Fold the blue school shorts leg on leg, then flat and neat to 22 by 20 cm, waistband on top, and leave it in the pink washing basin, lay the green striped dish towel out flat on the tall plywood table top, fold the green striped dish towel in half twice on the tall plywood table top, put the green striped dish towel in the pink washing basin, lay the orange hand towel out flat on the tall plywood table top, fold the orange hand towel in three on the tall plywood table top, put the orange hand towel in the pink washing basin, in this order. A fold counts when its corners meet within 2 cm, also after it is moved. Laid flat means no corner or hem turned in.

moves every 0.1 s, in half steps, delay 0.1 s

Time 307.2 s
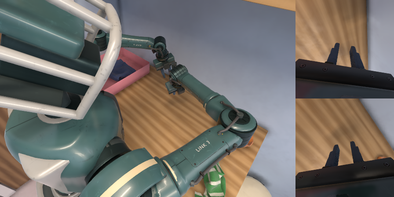C546 R550647395520588543593469522031e562588296 L542646432529595506593470522029e455589428

B497476447
B498480456
B498485467
B499490479
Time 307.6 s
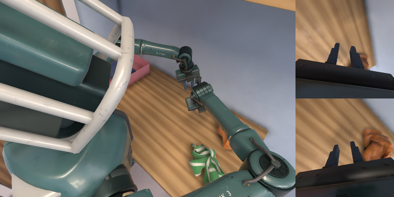C546 R568647370526588539595469508031e564588273 L565646408530595502595470508029e476589418

B500496490
hold
hold
hold
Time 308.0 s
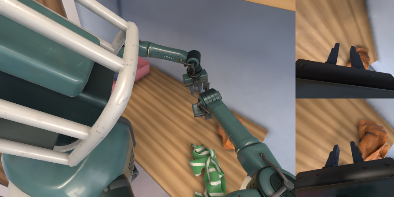C546 R570647366527588539595469505031e564588271 L569646403530595501595470506029e478589417

hold
hold
hold
R502500492499504502500 L498500496500502500500
R506498483500508504500 L496500491501506503500
